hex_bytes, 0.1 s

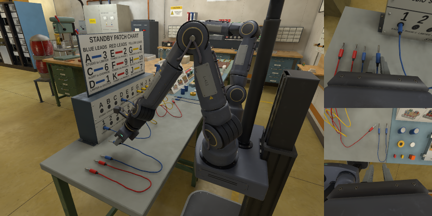R 242 233 1237, 0 100 0, 30 0 95, 25. L -194 479 658, -57 79 22, 37 0 93, 12. Base. Camera 544, 0 43 90, 100 -1 0

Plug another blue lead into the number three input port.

7FC7FA7FD800800800C4A8117FF7DD8027BE800FFF800800800
